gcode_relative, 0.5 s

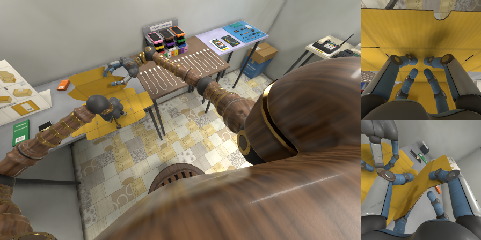R 795 90 976, -9 96 -25, 99 11 6, 60, tips 0 -40 179, 43 -1 180, 0 40 179, -44 18 179. L 657 150 849, 51 3 -86, -64 67 -36, 29, tips 0 24 178, 25 -1 179, 0 -25 179, -25 0 179. Base. Head -26 61. Camera 93 -30 1497, 43 -22 -87, -44 -90 0

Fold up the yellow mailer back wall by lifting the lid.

T1 G91 G1 X15.8 Y-1.2 Z-4.7 A0.0 B-2.7 C0.1 S59.5
T1 M100 (index) -4.1 1.9 -0.7
T1 M100 (ring) 5.2 -3.8 -0.9
T2 G91 G1 X0.0 Y0.0 Z0.0 A0.0 B0.0 C0.0 S49.8
T2 M100 (thumb) 0.0 -1.1 0.2
T2 M100 (index) 0.3 1.1 -0.2
